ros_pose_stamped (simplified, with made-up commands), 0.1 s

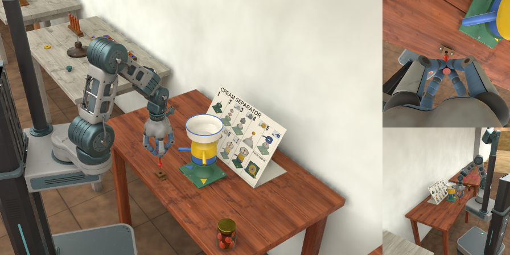R 379 17 129, 0 0 -100, 2 -100 0, 11, tips 0 -13 157, 14 0 157, 0 17 157, -15 0 157. Base. Camera 197 -1358 1216, 18 80 -58, 98 -22 0
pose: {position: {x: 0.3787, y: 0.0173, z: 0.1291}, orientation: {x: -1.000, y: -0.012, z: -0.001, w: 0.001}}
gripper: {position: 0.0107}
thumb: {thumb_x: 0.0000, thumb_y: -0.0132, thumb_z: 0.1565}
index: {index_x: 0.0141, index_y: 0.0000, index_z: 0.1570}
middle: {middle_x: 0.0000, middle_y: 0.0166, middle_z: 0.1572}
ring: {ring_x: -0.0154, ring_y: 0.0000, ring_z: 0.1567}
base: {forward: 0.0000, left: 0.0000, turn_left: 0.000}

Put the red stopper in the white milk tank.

pose: {position: {x: 0.3796, y: 0.0170, z: 0.1760}, orientation: {x: -1.000, y: -0.012, z: 0.000, w: 0.000}}
gripper: {position: 0.0000}
thumb: {thumb_x: 0.0000, thumb_y: 0.0058, thumb_z: 0.1455}
index: {index_x: -0.0149, index_y: 0.0000, index_z: 0.1370}
middle: {middle_x: 0.0000, middle_y: -0.0135, middle_z: 0.1372}
ring: {ring_x: 0.0136, ring_y: 0.0000, ring_z: 0.1377}
